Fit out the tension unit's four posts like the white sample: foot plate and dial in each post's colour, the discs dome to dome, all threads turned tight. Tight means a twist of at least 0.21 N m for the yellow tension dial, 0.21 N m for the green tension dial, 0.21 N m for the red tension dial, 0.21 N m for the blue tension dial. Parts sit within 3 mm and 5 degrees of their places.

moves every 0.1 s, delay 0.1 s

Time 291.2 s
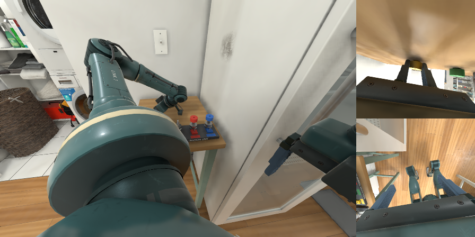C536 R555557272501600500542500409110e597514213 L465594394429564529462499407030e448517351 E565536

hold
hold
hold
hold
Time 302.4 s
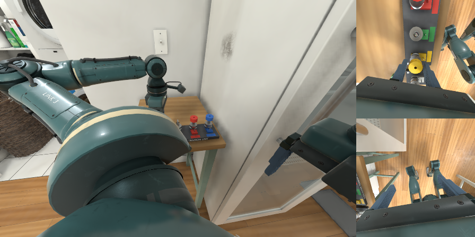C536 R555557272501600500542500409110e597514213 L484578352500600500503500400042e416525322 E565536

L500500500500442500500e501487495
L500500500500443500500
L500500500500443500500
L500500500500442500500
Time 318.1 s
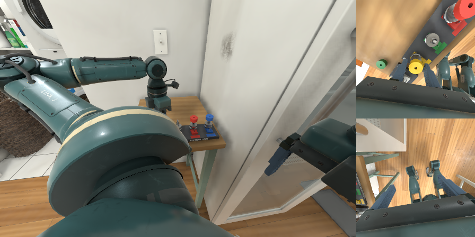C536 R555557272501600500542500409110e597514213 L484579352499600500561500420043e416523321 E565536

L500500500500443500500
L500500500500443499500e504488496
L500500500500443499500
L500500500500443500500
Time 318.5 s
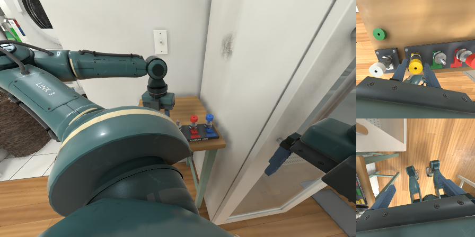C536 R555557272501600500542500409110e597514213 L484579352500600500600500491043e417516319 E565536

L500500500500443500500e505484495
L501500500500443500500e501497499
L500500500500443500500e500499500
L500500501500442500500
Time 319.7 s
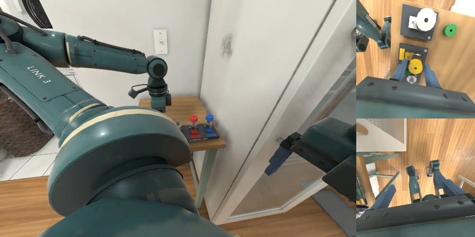C536 R555557272501600500542500409110e597514213 L484579352500600499490501599043e421505316 E565536

hold
L500500500500500500492
hold
L500500500500500500492
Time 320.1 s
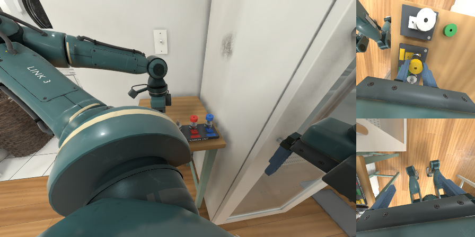C536 R555557272501600500542500409110e597514213 L484579352500600499490501600032e421505316 E565536

L500500500501504500500
L500500500500523500492
L500500500500544500500
L500500500500555500500
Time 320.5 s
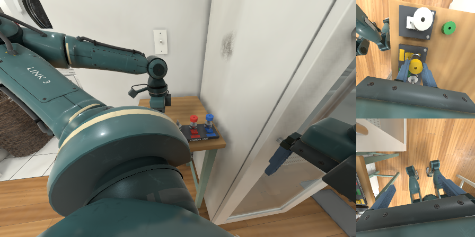C536 R555557272501600500542500409110e597514213 L484579352500600500503500600031e421506316 E565536

L500500500500557500500
L500500500500557500500e493520506
L500500500500557500500
L500500500500557500500
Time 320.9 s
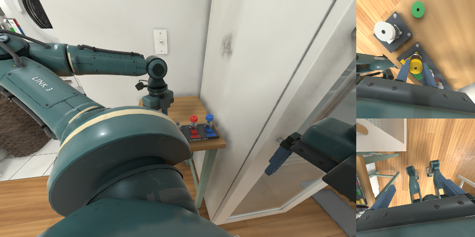C536 R555557272500600500542500409110e597514213 L484579352500600500575500567031e418514318 E565536

L500500500500557500500
L500500500500558500500e497516505
L500500500500558500500
L500500500500558500500
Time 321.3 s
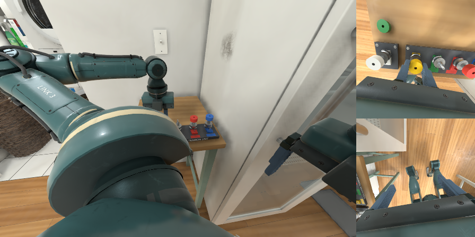C536 R555557272501600500542500409110e597514213 L484579352500600500600500491031e416520320 E565536

L500500500500557500500
L500500500500557500500e500514505
L500500500500558500500
L500500500500558500500
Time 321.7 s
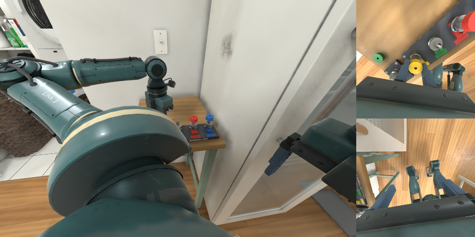C536 R555557272501600500542500409110e597514213 L484579352500600500561500421031e415526322 E565536

L500500500500558500500e500512504
L500500500500557500500
L500500500500557500500
L500501500500557500500e500510503
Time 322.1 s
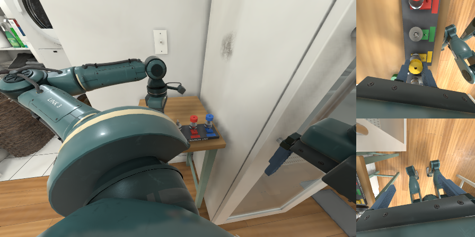C536 R555557272501600500542500409110e597514213 L484579352500600500482500402031e415531323 E565536

L500501500500558500500
L500501500500558500500e500511503
L500501500500558500500
L500501500500557500500
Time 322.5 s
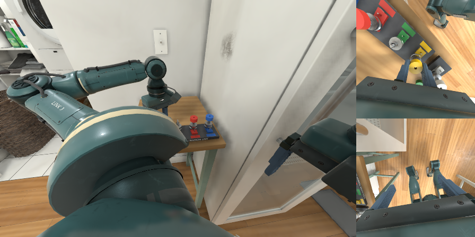C536 R555557272501600500542500409110e597514213 L484579352500600500415500447031e415535324 E565536

L499501500500557500500e501508502
L499501500500557500500e501500500
L499501500500558500500
L499501500500558500500
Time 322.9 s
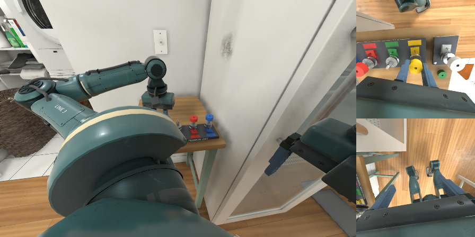C536 R554557272500600500542500409110e597514213 L484579352500600500403500526031e415537325 E565536

L499501500500553500500
L499501500500534500500
L499501500500514500500
hold
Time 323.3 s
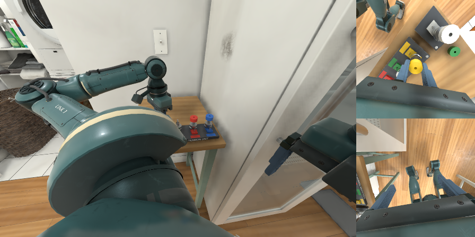C536 R555557272500600500542500409110e597514213 L484579352500600500443500582031e415538325 E565536

hold
L499501500500499500511
hold
hold
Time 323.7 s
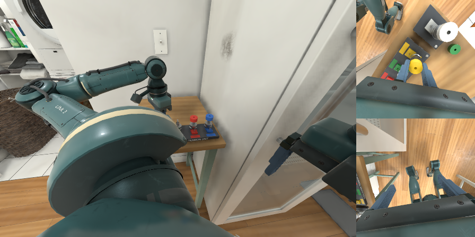C536 R554557272501600500542500409110e597514213 L484579352500600500445500584034e415538325 E565536

hold
L500500500500496500500
L500500500500477500500
L500499500500456500500e499494498
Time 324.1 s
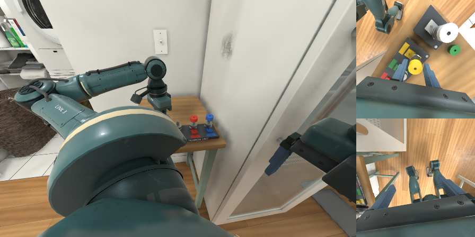C536 R555557272501600500542500409110e597514213 L484579352500600500443500582042e415538325 E565536

L500499500500445500500
L500500500500442500500e500492498
L500501500500442500500
L501500500500442500500
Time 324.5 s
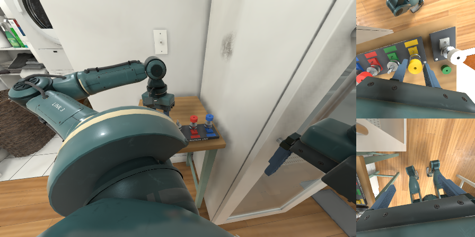C536 R555557272501600500542499409110e597514213 L484579352500600500403500525042e415535324 E565536

L500500500500442500500e501491498
L500500500500442500500
L500500500500442500500
L500500500500442500500e502490498
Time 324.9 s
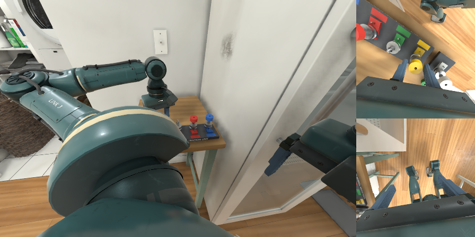C536 R555557272501600500542499409110e597514213 L484580352500600500417500445042e415531323 E565536

L500500500500442500500
L500500500500443500500
L500499500500443500500e501489497
L500500500500442500500
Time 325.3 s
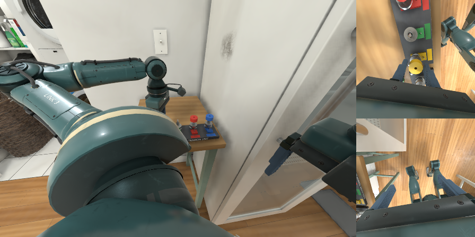C536 R555557272501600500542499409110e597514213 L484579352500600500485500401042e415525322 E565536

L500500500500441500500
L500500500500442500500
L501500500500443499500e502488496
L500500500500442499500
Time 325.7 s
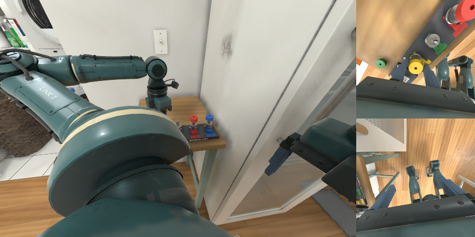C536 R555557272501600500542500409110e597514213 L484579352499600500563500422042e416520320 E565536

L500500500500442500500
L500500500500442500500e505485496
L501500500500442500500
L500500500500442500500e501493497
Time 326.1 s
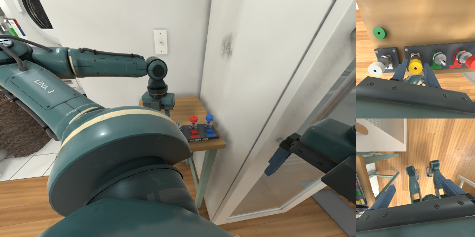C536 R555557272501600500542499409110e597514213 L484580352500600500600500495042e418514319 E565536

L500500500500442500500e500499499
L500500500500442499500e501499499
L500500500500442500500e499500500
L500500500500446500500
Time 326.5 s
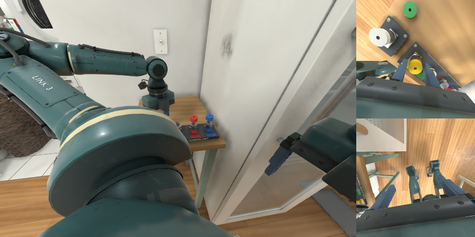C536 R555557272501600500542499409110e597514213 L484579352500600500571500571042e419511318 E565536

L500500500500466500500
L500499500500487500500
hold
hold
